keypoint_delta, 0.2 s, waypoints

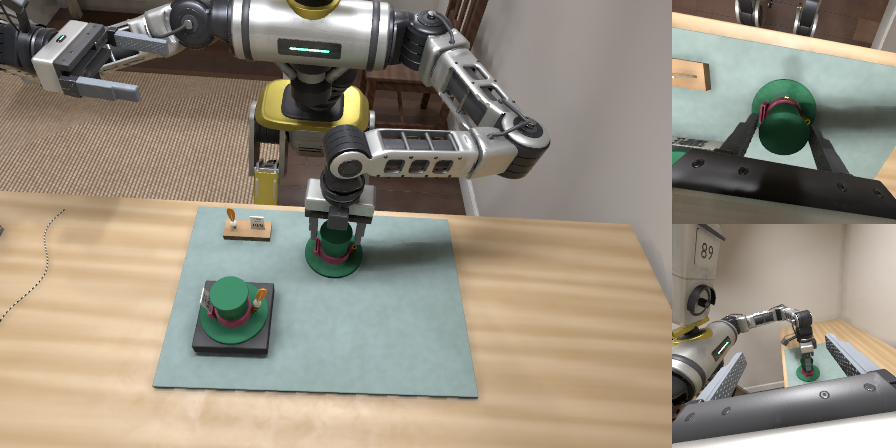R -243 376 532, 99 7 -7, -7 -6 -100, 110. L 44 643 445, 0 100 0, 100 0 -9, 69. Base. Camera 1567, 5 81 59, 100 -7 0

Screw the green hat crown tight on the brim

L500500500494500542506500458
